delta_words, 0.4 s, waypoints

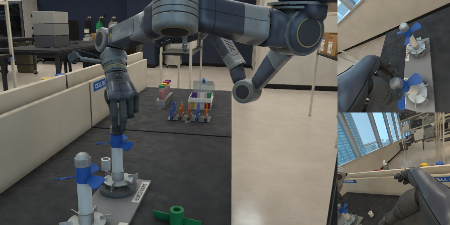R 6 73 1248, -34 52 -78, -94 -27 22, 96, tips 15 -12 123, 21 106 124, 4 106 125, -13 107 122, -28 104 102. L -130 254 803, 1 100 0, -35 0 93, 27, tips 15 -24 125, 24 -67 125, 7 -67 125, -10 -40 66, -21 -39 60. Base. Camera 438, 0 26 97, 100 -1 0

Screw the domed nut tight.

R right 0 L right 0 cw 18 close 17t500493498i499501499m499501499r500500497l501500497 B500500500
